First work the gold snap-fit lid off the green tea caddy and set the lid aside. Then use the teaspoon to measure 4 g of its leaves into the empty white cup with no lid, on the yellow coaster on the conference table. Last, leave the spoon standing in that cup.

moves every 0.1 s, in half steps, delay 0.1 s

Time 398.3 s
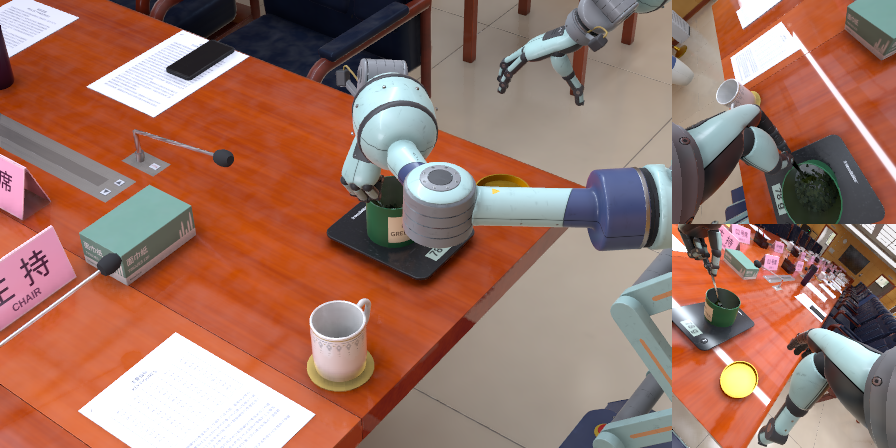C539 R577765668500600499408501540096t515479617i521615619m504616620r487615617e662718714 L502781622519592534549461578000t516459623i517448625m507455563r490456556e528728544

L504518499516500485500
L509512503514500486500
L511508506511500490500
L514506510509500493500
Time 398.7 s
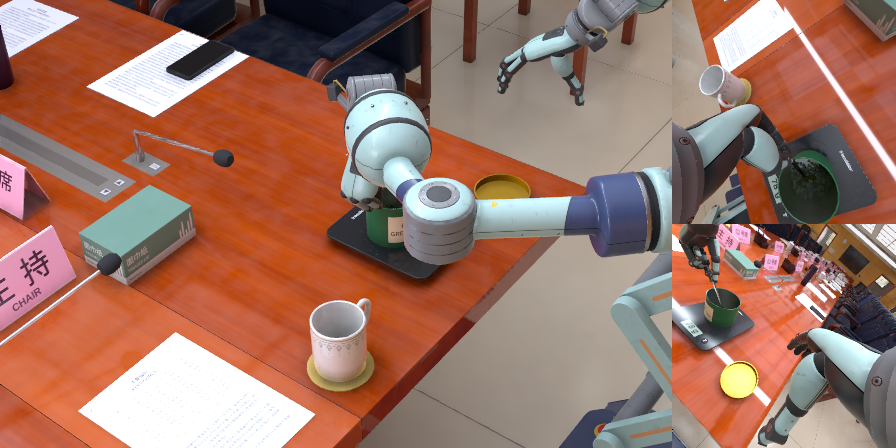C539 R577765668500600499408501540096t515479617i521615619m504616620r487615617e662718714 L504786624529585544544448573000t517459623i517448625m507455563r490456556e528732541

L514504510507500495500
L509502507
L504500501502500498500
L496500490511500490500
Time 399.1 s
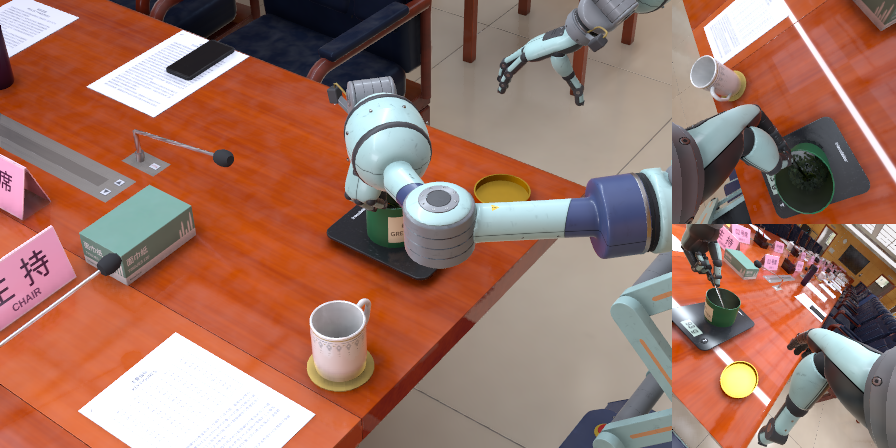C539 R577765668500600499408501540096t515479617i521615619m504616620r487615617e662718714 L506787626532582547542443571000t517459623i517448625m507455563r490456556e528733541

L486502478523500480500
L477504467535500468500e503526469
L472506464542500461500e506534471
L470510464546500460500e505538481
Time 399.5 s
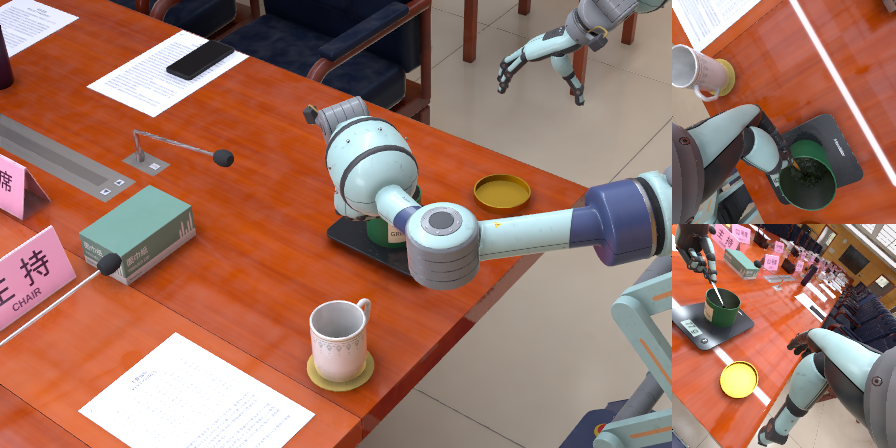C539 R577765668500600499408501540096t515479617i521615619m504616620r487615617e662718714 L502787622546564562530424558000t517459623i517448625m507455563r490456556e528737533

L472514466544500461500
L480508477532500473500
hold
L504498497
